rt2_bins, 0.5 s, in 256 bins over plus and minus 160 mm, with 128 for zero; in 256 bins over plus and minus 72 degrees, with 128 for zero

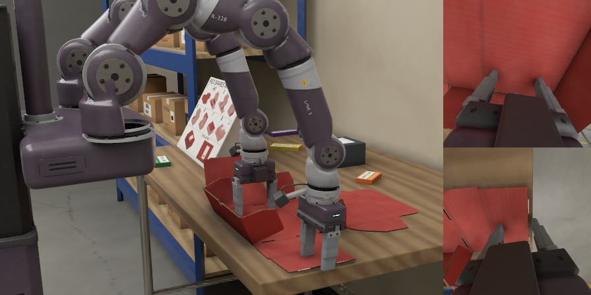R 427 -256 14, -4 6 -100, 7 -100 -6, 60. L 443 76 15, 0 0 -100, -100 1 0, 81. Base. Camera -133 -1180 494, 35 91 -23, 93 -37 -3

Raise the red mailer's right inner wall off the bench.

0 129 133 129 128 128 128 91 128 128 128 128 128 128 36 128 128 128
